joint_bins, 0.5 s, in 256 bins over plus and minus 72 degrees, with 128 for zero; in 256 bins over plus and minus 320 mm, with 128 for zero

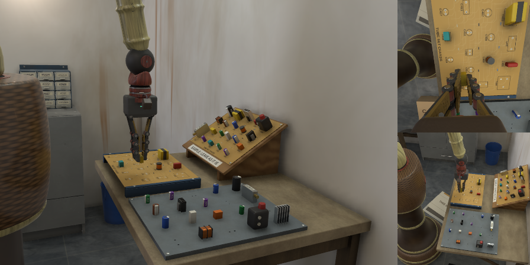R joints 11 20 50 98 -4 12 -79, 455 -83 84, -1 -1 -100, 95 -31 0, 11. Torso joints 413. Camera -152 -984 412, 67 71 -23, 73 -68 4

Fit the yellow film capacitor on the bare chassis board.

101 139 125 115 128 133 155 0 128
